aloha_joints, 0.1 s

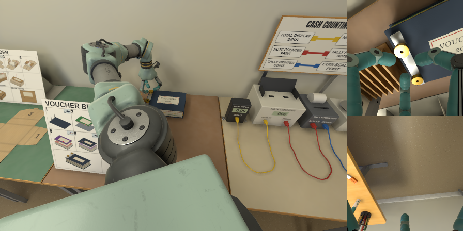R joints 38 106 -57 81 -101 89 105, 245 -707 199, 0 0 -100, 90 44 0, 142, tips 0 -101 134, 88 51 134, -88 50 134. L joints 101 106 -118 61 -110 88 -91, 143 783 93, 0 0 -100, 94 -35 0, 33, tips 0 25 132, 21 -12 132, -22 -12 133. Torso joints 408. Base. Head 72 47. Camera 47 75 642, 21 64 -74, 95 -32 0
[1.766, 1.842, -2.055, 1.071, -1.921, 1.535, -1.583, 0.23, 0.000, 0.025, 0.132, 0.021, -0.012, 0.132, -0.022, -0.012, 0.133, 0.667, 1.847, -0.998, 1.415, -1.759, 1.553, 1.827, 1.00, 0.000, -0.101, 0.134, 0.088, 0.051, 0.134, -0.088, 0.050, 0.134, 0.408, 0.000, 0.000, 0.000, 1.248, 0.826]

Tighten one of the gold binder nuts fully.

[1.805, 1.897, -2.036, 1.157, -2.001, 1.567, -0.938, 0.23, 0.000, 0.025, 0.132, 0.022, -0.011, 0.132, -0.021, -0.013, 0.133, 0.666, 1.847, -0.997, 1.414, -1.759, 1.554, 1.827, 1.00, 0.000, -0.101, 0.133, 0.087, 0.050, 0.134, -0.088, 0.050, 0.134, 0.408, 0.000, 0.000, 0.000, 1.245, 0.825]
